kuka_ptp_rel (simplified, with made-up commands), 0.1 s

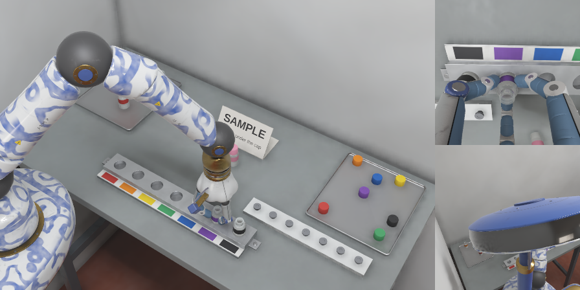R joints 42 39 -4 103 4 38 -109, 390 -329 44, 0 0 -100, 49 87 0, 24, tips 0 -21 146, 17 10 146, -18 9 146. Torso joints 576. Base. Camera -286 -795 1134, 57 39 -72, 56 -83 0

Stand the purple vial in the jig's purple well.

GRIP(9.4)
SET_thumb({thumb_x 0.0, thumb_y -4.6, thumb_z 2.1})
SET_index({index_x 5.3, index_y 3.4, index_z 3.7})
SET_middle({middle_x -4.8, middle_y 3.1, middle_z 3.0})
